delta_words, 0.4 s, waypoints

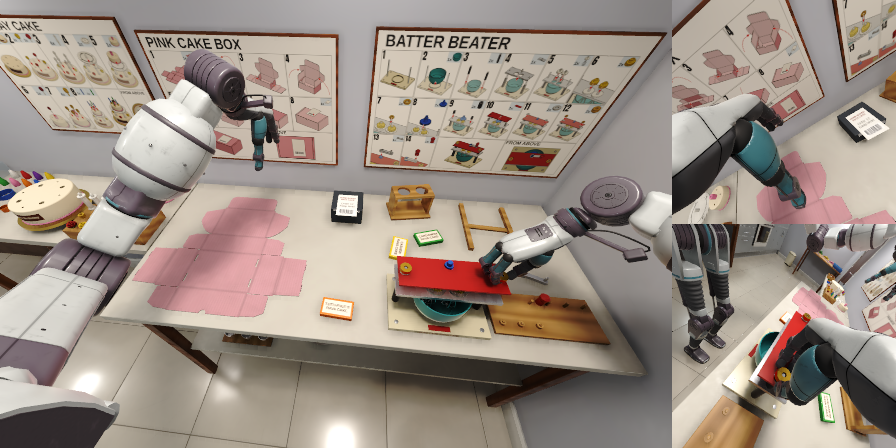R 413 556 350, 1 100 0, -100 1 1, 21, tips 20 35 153, 34 78 155, 9 77 154. L -199 399 665, 0 100 0, -12 0 -99, 119, tips 21 13 152, 30 -130 154, 6 -130 154. Base. Camera 748, 0 73 68, 100 0 0

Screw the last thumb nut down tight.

R right 0 ccw 20 open 5t500497500i500504500m500504499 L left 1 down 1 away 1 tipaway 0 B500500500
